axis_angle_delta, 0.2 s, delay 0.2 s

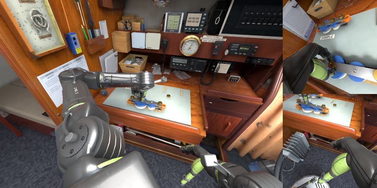R 281 141 63, -42 30 -86, 73 67 -12, 96, tips 15 -12 123, 21 106 124, 4 106 125, -13 107 122, -28 104 102. L 333 535 69, 0 2 -100, -17 -99 -1, 21, tips 15 -29 124, 24 -64 125, 7 -64 125, -10 -40 66, -21 -39 60. Base. Head 59 38. Camera 64 77 527, 40 67 -62, 86 -51 0

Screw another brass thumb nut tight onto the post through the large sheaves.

right position: 0.0 0.0 0.0
left position: 0.0 0.0 0.0; rotation: -0.05 -0.02 -1.00 0.7; gripper: 0.3; thumb: 0.1 -1.6 -0.5; index: -0.1 0.7 -0.2; middle: -0.1 0.8 -0.3; ring: 0.0 0.0 -0.5; little: 0.1 -0.1 -0.4
base: 0.0 0.0 0.0
